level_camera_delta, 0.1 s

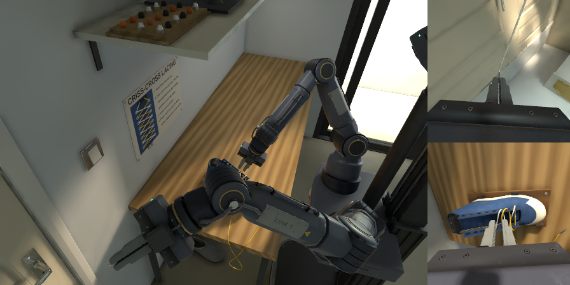R 132 878 860, -33 93 13, 87 36 -33, 13. L -162 475 239, -83 44 -34, 56 65 -52, 2. Base. Camera 1047, 0 65 76, 100 0 0

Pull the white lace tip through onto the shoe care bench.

R501498499500500500500 L499499497500500500501 B500500500
